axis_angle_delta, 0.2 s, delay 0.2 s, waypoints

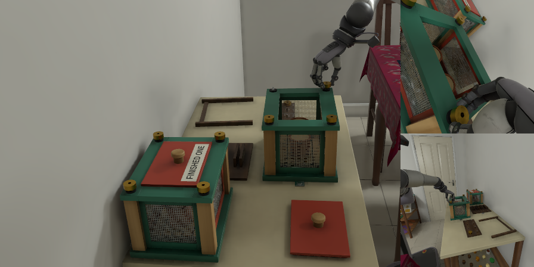R 410 -169 179, -1 0 -100, 99 13 -1, 19, tips 12 23 104, 20 55 106, 5 54 105, -8 36 47. Base. Camera 826 1042 661, -3 -90 -44, -99 8 -9

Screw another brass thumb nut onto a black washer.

position: 0.4 0.0 0.0; rotation: 0.00 -0.02 -1.00 42.0; gripper: 0.5; thumb: 0.0 0.1 0.0; index: 0.0 -0.1 0.0; middle: 0.0 -0.1 0.0; ring: 0.0 -0.1 0.0
base: 0.0 0.0 0.0
